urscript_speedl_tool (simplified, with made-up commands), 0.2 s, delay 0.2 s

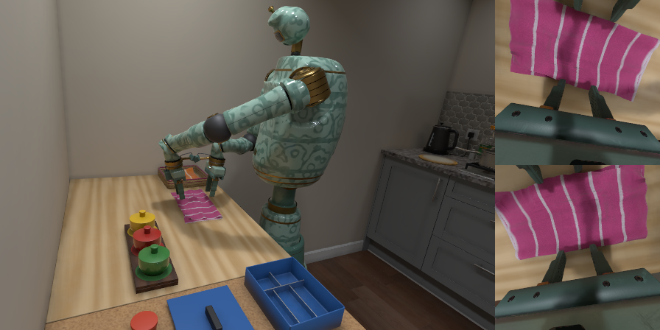R -112 482 1187, -12 99 -6, -44 0 90, 46. L -228 483 1131, 19 98 9, 45 0 -89, 45. Base. Camera 537, 3 28 96, 99 -10 0

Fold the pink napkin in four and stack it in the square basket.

right: speedl(in_tool([-0.009, -0.001, 0.050, -0.01, -0.06, 0.07]), a=5)
right: rq_move(133)
left: speedl(in_tool([-0.006, 0.009, 0.050, 0.00, 0.00, 0.00]), a=5)
left: rq_move(150)
set_base([0.000, 0.000, 0.00])
